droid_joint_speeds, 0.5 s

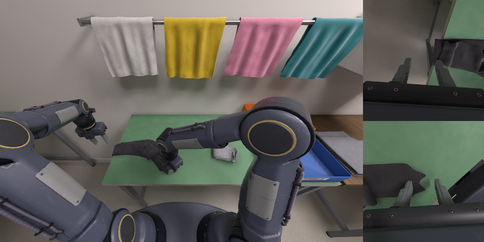R joints -47 36 0 111 -18 50 107, 314 49 41, 0 0 -100, -72 -70 0, 44. L joints 15 19 -11 90 -16 64 -11, 431 429 88, 0 0 -100, 14 -99 0, 48. Torso joints 386. Base. Head 0 45. Camera 53 2 622, 71 0 -71, 0 -100 0

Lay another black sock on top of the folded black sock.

[-0.03, 0.20, -0.02, -0.22, 0.02, 0.02, 0.06, 0.68, 0.00, 0.00, 0.00, 0.00, 0.00, 0.00, 0.00, 0.57, 0.000, 0.000, 0.000, 0.000, 0.00, 0.00]
